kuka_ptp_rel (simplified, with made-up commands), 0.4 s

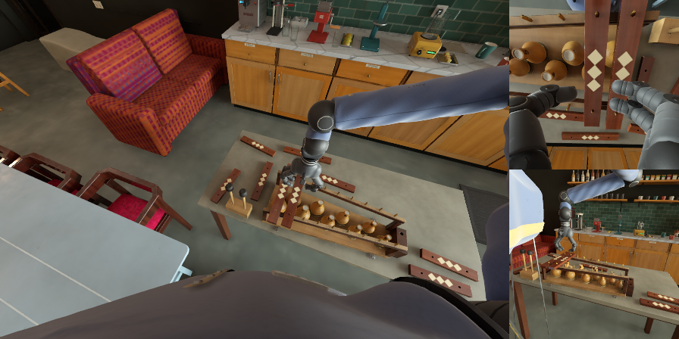R joints 91 40 -114 126 -70 -14 103, 557 -168 214, 1 1 -100, 33 94 1, 50, tips 0 -37 160, 15 35 161, -15 35 161. Torso joints 884. Base. Camera 129 -2 929, 57 3 -82, 5 -100 0

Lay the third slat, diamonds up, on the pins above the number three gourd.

PTP_REL {A1 0.50, A2 1.27, A3 1.32, A4 -4.49, A5 -0.11, A6 2.88, A7 7.23}
GRIP(49.4)
